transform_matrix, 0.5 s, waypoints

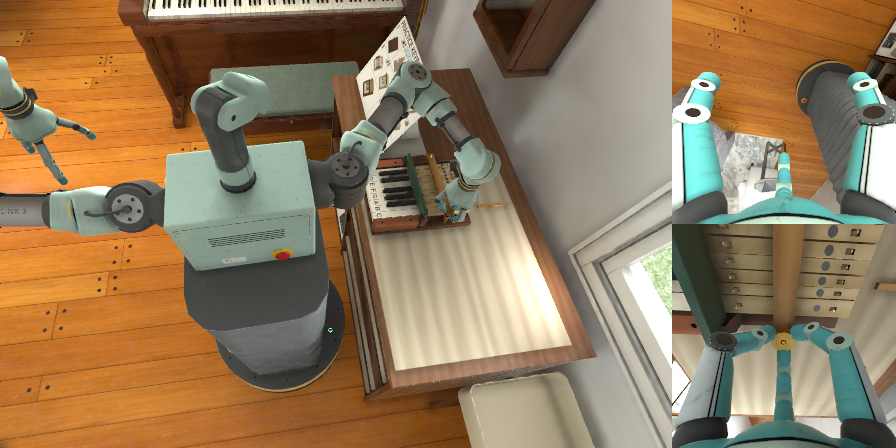R 88 -582 94, 0 0 -100, -49 -87 0, 20, tips 0 -19 145, 16 8 145, -15 8 145. L 289 453 300, 0 0 -100, 64 -77 0, 142, tips 0 82 147, 71 -41 147, -71 -41 147. Base. Camera -415 -82 1082, 46 -13 -88, -18 -98 5
right matrix: 0.869 -0.494 -0.005 0.088 -0.494 -0.869 0.001 -0.582 -0.005 0.001 -1.000 0.094; gripper: 0.020; thumb: 0.000 -0.019 0.145; index: 0.016 0.008 0.145; middle: -0.015 0.008 0.145
left matrix: 0.765 0.644 -0.003 0.289 0.644 -0.765 -0.003 0.453 -0.004 0.000 -1.000 0.300; gripper: 0.142; thumb: 0.000 0.082 0.147; index: 0.071 -0.041 0.147; middle: -0.071 -0.041 0.147
base: 0.000 0.000 0.000

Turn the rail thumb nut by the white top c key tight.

right matrix: 0.793 -0.609 0.000 0.089 -0.609 -0.793 -0.004 -0.583 0.003 0.003 -1.000 0.096; gripper: 0.005; thumb: 0.000 0.005 0.131; index: -0.014 -0.009 0.123; middle: 0.010 -0.009 0.126
left matrix: 0.767 0.642 -0.002 0.289 0.642 -0.767 -0.005 0.453 -0.005 0.002 -1.000 0.300
